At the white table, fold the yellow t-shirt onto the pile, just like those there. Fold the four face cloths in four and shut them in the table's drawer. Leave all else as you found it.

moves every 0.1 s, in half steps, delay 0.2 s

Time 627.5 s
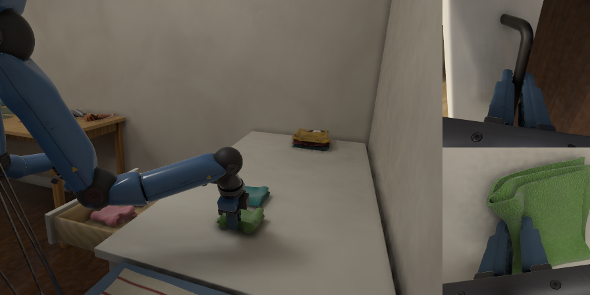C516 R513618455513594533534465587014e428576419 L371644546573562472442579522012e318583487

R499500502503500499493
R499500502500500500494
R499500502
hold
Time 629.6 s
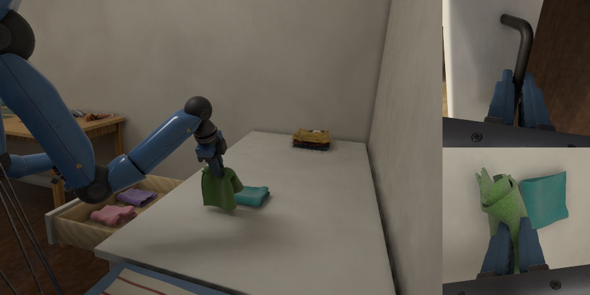C516 R497586483524589538533455583012e423576429 L371644546573562472442578522012e318583487

R447496572
R447496572501498503500
R448496571500498504500
R453498573498498504500
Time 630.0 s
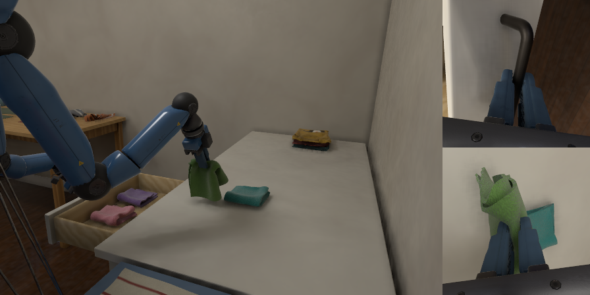C516 R486586499522590539532456584012e420576435 L371644546573562472442578522012e318583487

R455502578498498504500
R457502579501498503500
R457502579501498503500
R459502578501498503500
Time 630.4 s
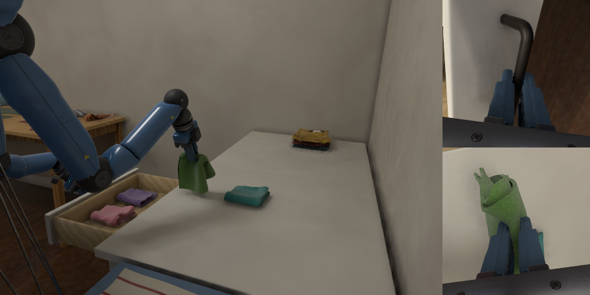C516 R477586514520591538533458585012e419574440 L371644546573562472442578522012e318583487

R458502577500498504500
R457502579
R457502579501498503500
R458502577501498503500
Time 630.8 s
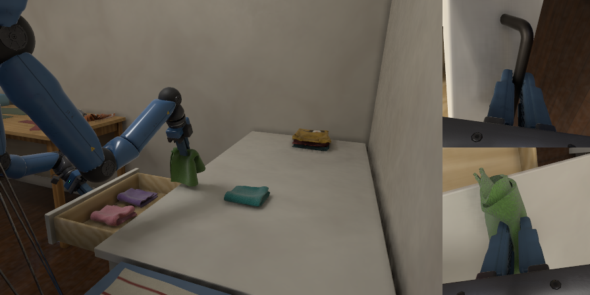C516 R466587534517591538533459585012e418570452 L371644546573562472442578522012e318583487

R458504577501500503500
R461518570
R465534561
R468542556
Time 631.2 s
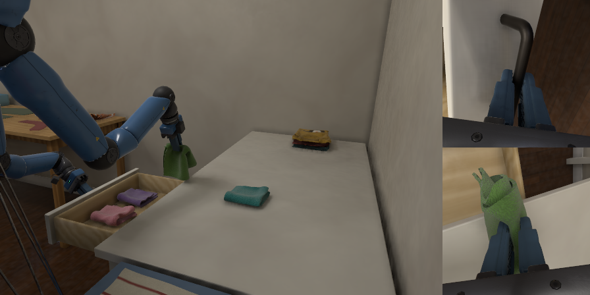C516 R457589550515591538533459585012e416565461 L371644546573562472442578522012e318583487

R469544552
R480552533
R494560513
R498564504
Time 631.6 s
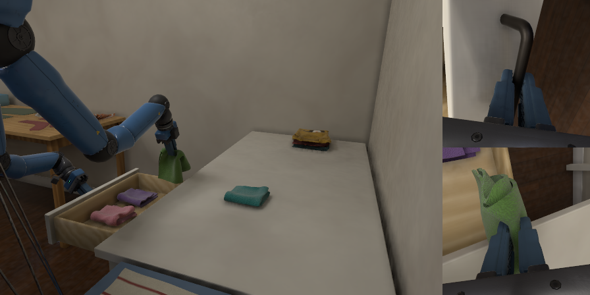C516 R451600561515591538533459585012e414562466 L371644546573562472442578522012e318583487

R499558502
R499534502
hold
R498500499
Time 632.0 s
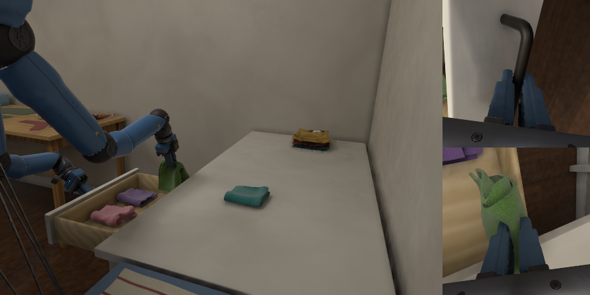C516 R451611562515591538533459585012e413563465 L371644546573562472442578522012e318583487

hold
hold
hold
hold
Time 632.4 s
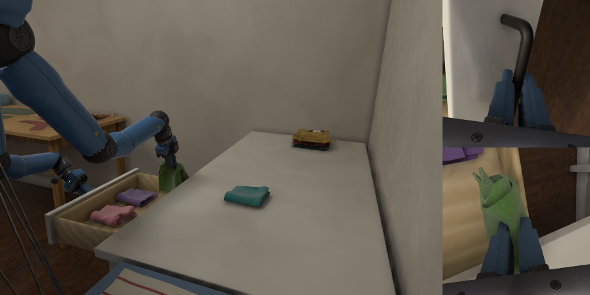C516 R451612562515591538533459585012e413563465 L371644546573562472442578522012e318583487

hold
hold
hold
hold
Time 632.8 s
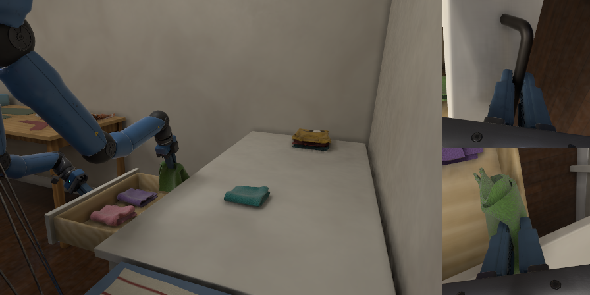C516 R451612562515591538533459585012e413563465 L371644546573562472442578522012e318583487

hold
hold
hold
hold
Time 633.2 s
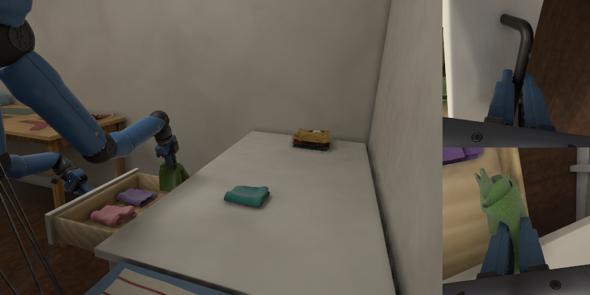C516 R451612562515591538533459585012e413563465 L371644546573562472442578522012e318583487

hold
hold
hold
hold
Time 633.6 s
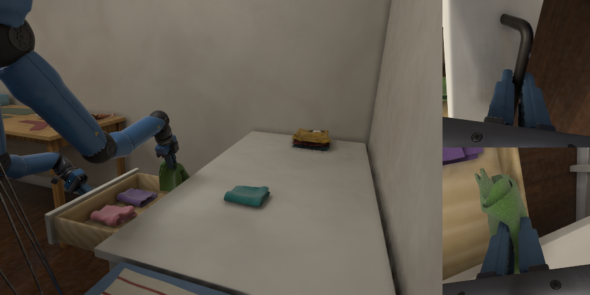C516 R451612562515591538533459585012e413563465 L371644546573562472442578522012e318583487

hold
hold
hold
hold
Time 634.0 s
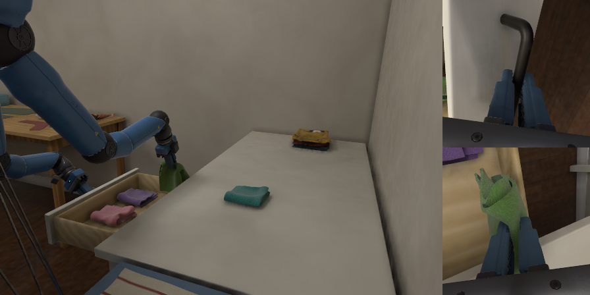C516 R451612562515591538533459585012e413563465 L371644546573562472442578522012e318583487

hold
hold
hold
R499532502499498502500
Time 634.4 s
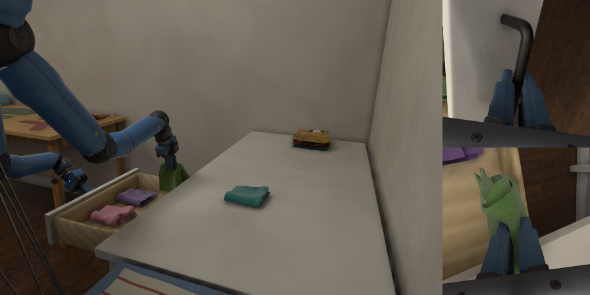C516 R451612562515591538533459585012e413563465 L371644546573562472442578522012e318583487

R497562497
R488554473
R479536446
R473532430498500499500
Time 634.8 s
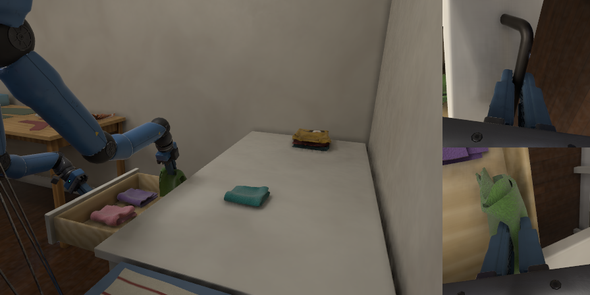C516 R451620561514592538533460585012e413563465 L371644546573562472442578522012e318583487

R471540429496500500500
R471552434492500503500
R474560437489500504500
R481560451489500504500
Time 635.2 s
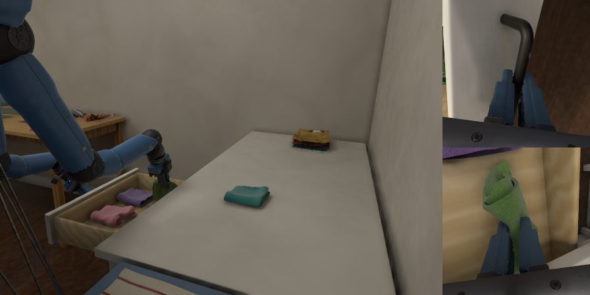C516 R444630544513593535533462587012e407574449 L371644546573562472442579522012e318583487

R485556465489500504500
R491548482492500503500
R498536499495500502500
R502526505
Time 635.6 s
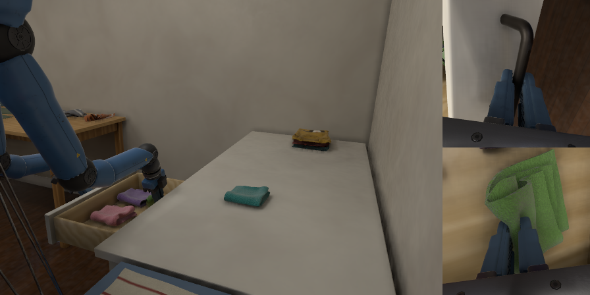C516 R441643536511595529534470589012e405576445 L371644546573562472442578522012e318583487

R500520504
R499510502
hold
hold
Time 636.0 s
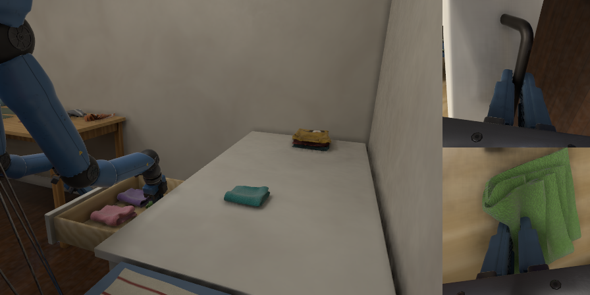C516 R442647537510596528534470589012e406575448 L371644546573562472442579522012e318583487

R501504498490500502518
R501506498482502505538
R501504503480502506500
R501502503481500507540
R503500508487500505540
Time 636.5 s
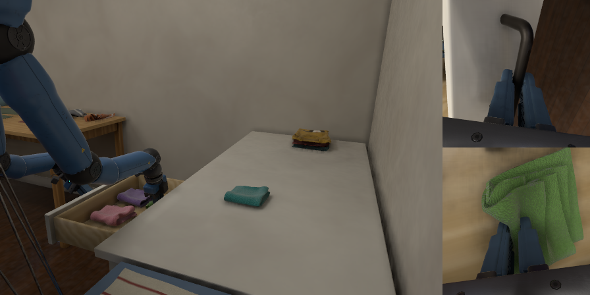C516 R442647536508598520535479591018e409571454 L371644546573562472442579522012e318583487

R504496511492500503522
R498474510500500500500
R492450507508500497491
R489440504511500496500
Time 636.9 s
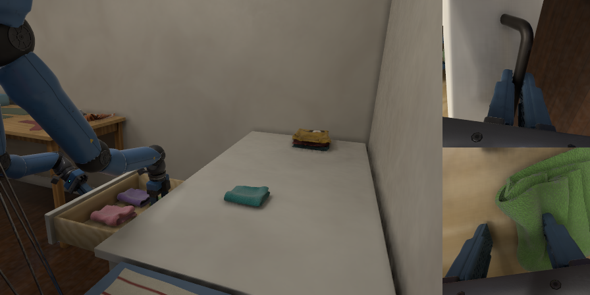C516 R443647538505599511536488593065e411568459 L371644546573562472442578522012e318583487

R489440504511500496494
R489440504511500496500
R489444504509500495500
R493468501
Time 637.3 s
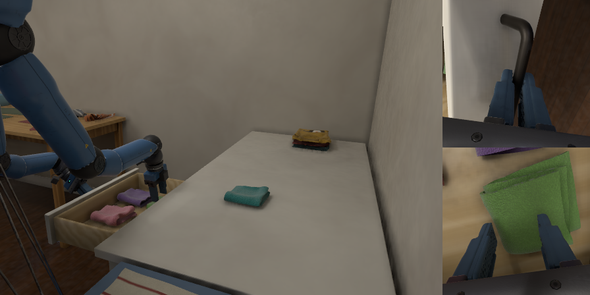C516 R440634539507598519535479591050e407572453 L371644546573562472442579522012e318583487

R497490501
R500500500500500500500
hold
R503494499
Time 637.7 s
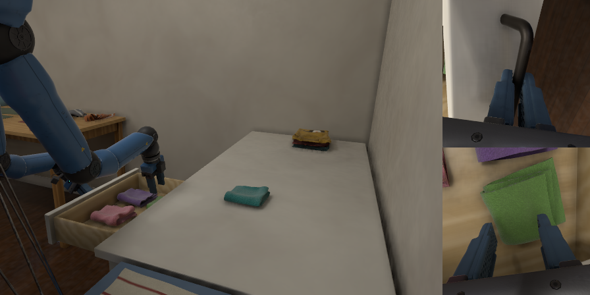C516 R439628539509597522535476591050e406573451 L371644546573562472442579522012e318583487

R517462492503500499500
R532428484505500498496
R536416479
R541418479503498499500
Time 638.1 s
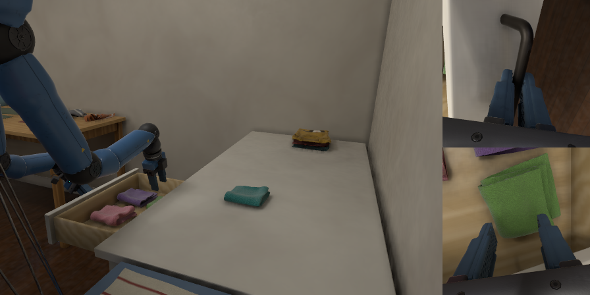C516 R443619537510596525535474590050e407574450 L371644546573562472442579522012e318583487

R559444472
R578472461501500498500
R584482457499502497500
R584484457
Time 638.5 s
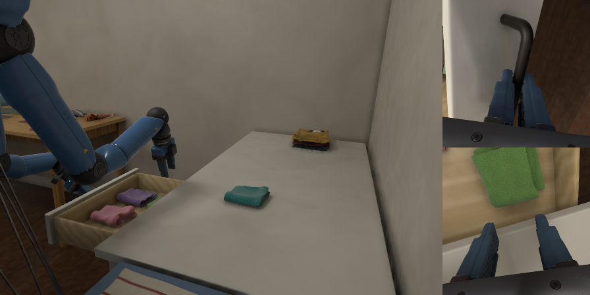C516 R457607531510596526534472590046e413573449 L371644546573562472442579522012e318583487

R584482457
R584482457499500497500
R584482457
R584484457499502497500
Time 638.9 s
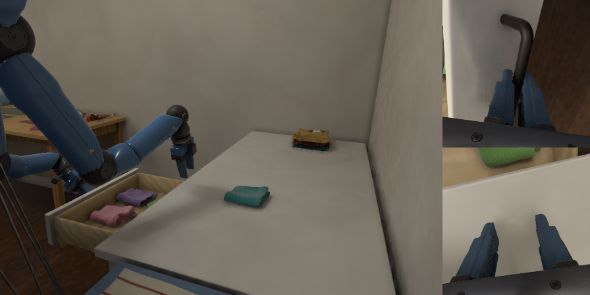C516 R476603521511596526534472590046e421571447 L371644546573562472442579522012e318583487

R582494461496502498500
R578504461
R578506461
R578506461498500499500
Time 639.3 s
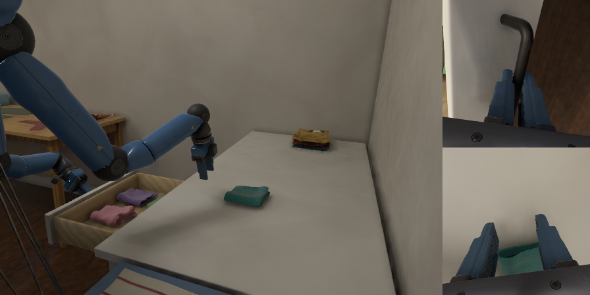C516 R494602512512596524535473590046e430568446 L371644546573562472442579522012e318583487

R578506461497500501500
R578506461497500501500
R578506461496500498500
R570506462
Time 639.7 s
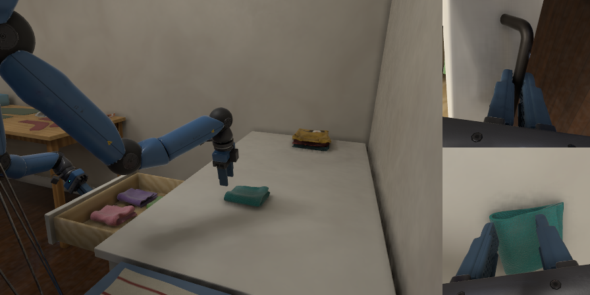C516 R512604503511597523535475590046e441562445 L371644546573562472442579522012e318583487

R543502478498500499500
hold
hold
R497498501
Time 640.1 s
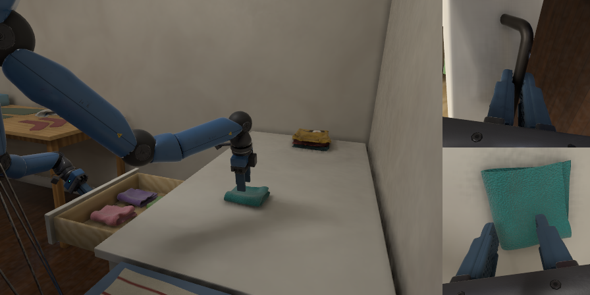C516 R522605498511597521535476591046e447557445 L371644546573562472442578522012e318583487

R498504499500500500500
R497532497497500505500
R494558495494500508500
R495550497496500505500
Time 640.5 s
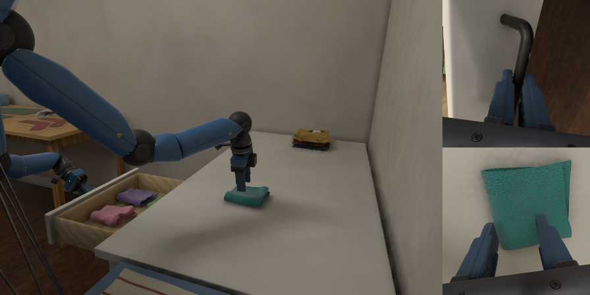C516 R522606498511597521535476591046e447557445 L371644546573562472442578522012e318583487

R496532500499500502500
R497524501
R500524500500500500492
R500514504503500499500
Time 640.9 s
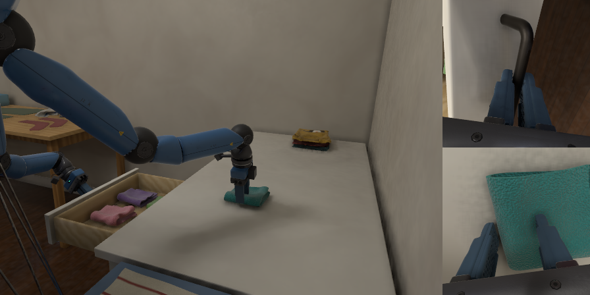C516 R521617497507598519535480591046e448556445 L371644546573562472442578522012e318583487

R501502507505500498490
R503500508508500497500
R503502508509500495490
R502500510511500496490
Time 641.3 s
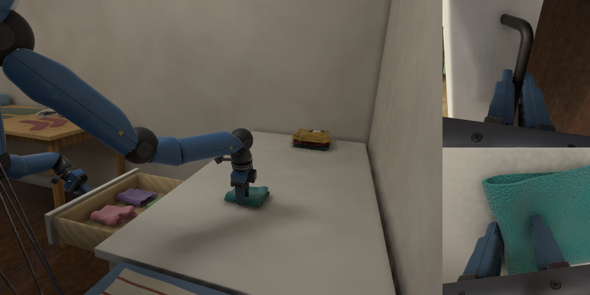C516 R522619498508597522535476591036e448556445 L371644546573562472442578522012e318583487

R500500509513500495490
R500500509514500493490
R501502507514500493491
R501500507511500496491
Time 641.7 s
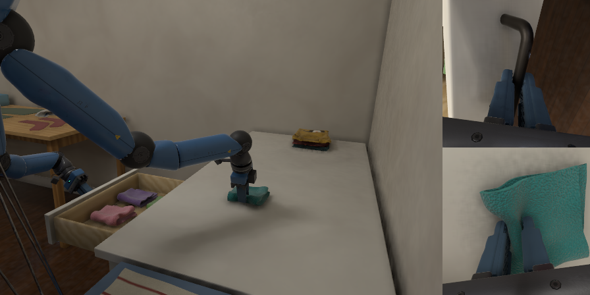C516 R523618500512594532534466588018e446559442 L371644546573562472442578522012e318583487

R500500504505500498493
R498502504503500499493
R497502501500500500494
hold
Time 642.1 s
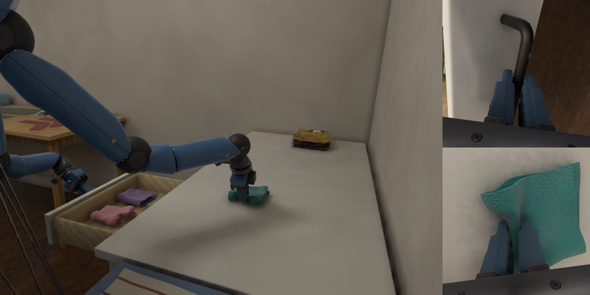C516 R523618501514592537533461586013e444561441 L371644546573562472442578522012e318583487

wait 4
R501476507
R502450514501500498500
R505440518502500496500
R503438517502500496500
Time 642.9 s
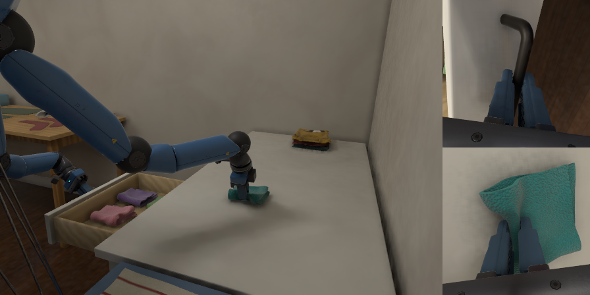C516 R523613502515592537533460586013e445560442 L371644546573562472442578522012e318583487

R493428519502500496500
R485418522503502495500
R483414523503502495500
R477420522502500496500
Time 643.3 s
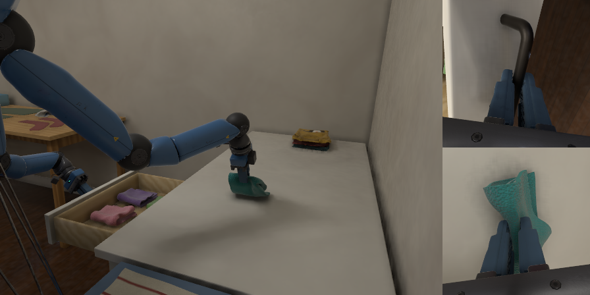C516 R522597506518591538533458585013e444560444 L371644546573562472442578522012e318583487

R451450521
R425484518
R412498519
R410498518
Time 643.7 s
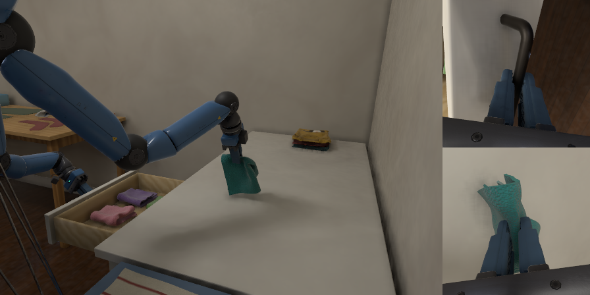C516 R512586511520590539532457584013e439563445 L371644546573562472442578522012e318583487

R413498517
R415498518501498503500
R413498517
R413500517
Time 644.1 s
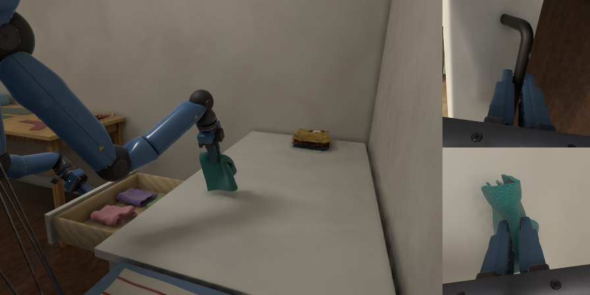C516 R493586514519590539532457584013e428569444 L371644546573562472442578522012e318583487

R415502516501500503500
R419502513
R420502511
R419504513502498501500
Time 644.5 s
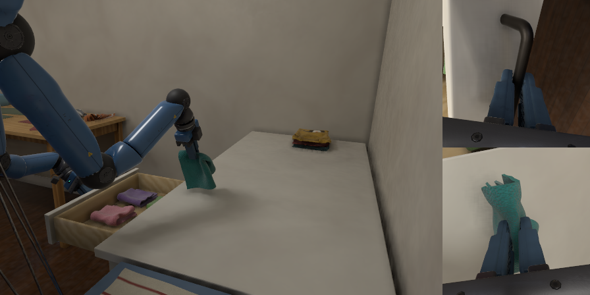C516 R474586518518590540532457584013e418574443 L371644546573562472442578522012e318583487

R419504513
R422502512501498503500
R422502512
R422508512501498503500
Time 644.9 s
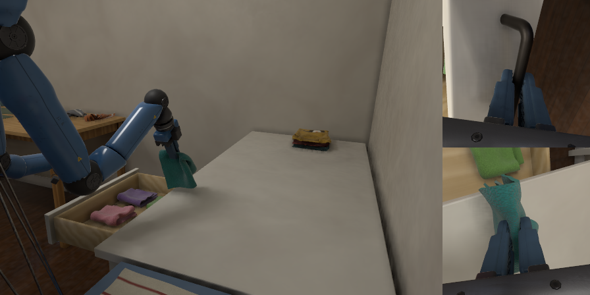C516 R456587520517590541532456584013e410577440 L371644546573562472442578522012e318583487

R433522511499500502500
R449536510497500503500
R456544509497500503500
R459546508497500503500
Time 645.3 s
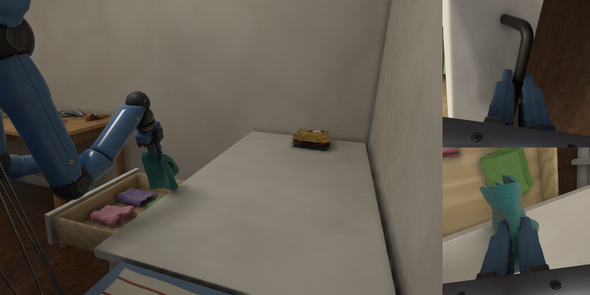C516 R442591522515591540532458585013e403579437 L371644546573562472442578522012e318583487

R473552505495500502500
R490560502495500502500
R497562501495500502500
R497558501
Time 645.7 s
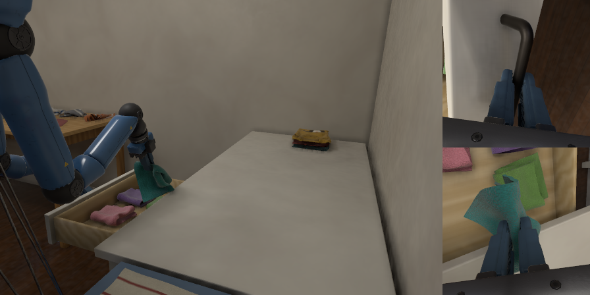C516 R436603523514592536533461586013e401580434 L371644546573562472442578522012e318583487

R497534501
R498510499
hold
hold
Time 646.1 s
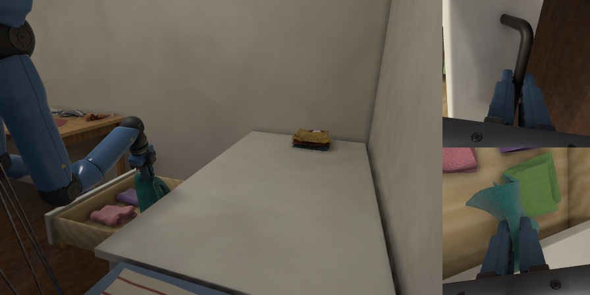C516 R436612524513593535533463587013e400581432 L371644546573562472442578522012e318583487

hold
hold
hold
hold
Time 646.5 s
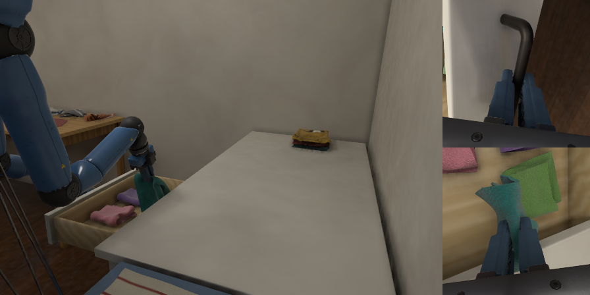C516 R436612523513593535533463587013e400581432 L371644546573562472442578522012e318583487

hold
hold
hold
hold
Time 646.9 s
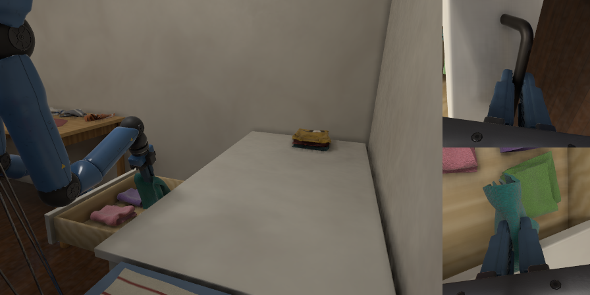C516 R436612523513593535533463587013e400581432 L371644546573562472442578522012e318583487

hold
hold
hold
hold
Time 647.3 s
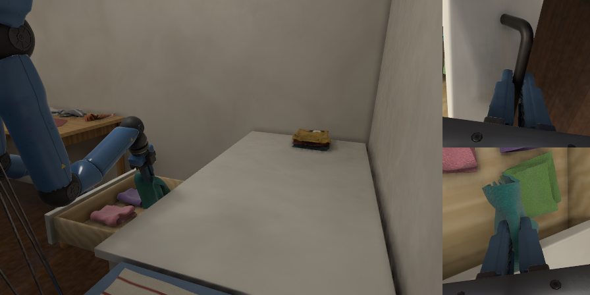C516 R436612523513593535533463587013e400581432 L371644546573562472442578522012e318583487

hold
hold
hold
hold
